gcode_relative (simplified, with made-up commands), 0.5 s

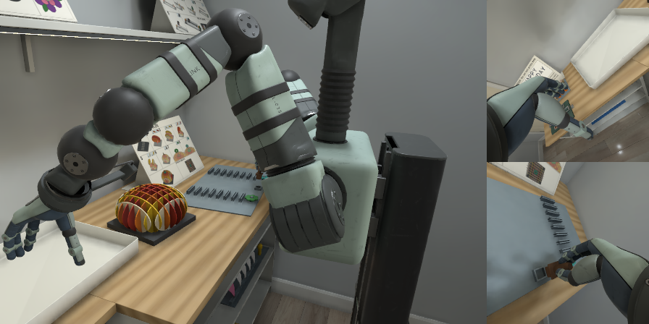R 341 -695 110, 1 1 -100, 51 -86 0, 9, tips 13 29 104, 20 49 105, 6 52 104, -8 36 47. L 440 349 298, 0 0 -100, -100 0 0, 81, tips 13 10 103, 18 -89 104, 3 -89 105, -11 -90 102. Base. Camera 49 712 607, 24 -92 -31, -96 -27 4

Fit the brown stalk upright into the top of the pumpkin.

T1 G91 G1 X42.0 Y63.3 Z21.8 A-0.1 B0.4 C11.4 S0.0
T2 G91 G1 X0.2 Y0.4 Z-0.2
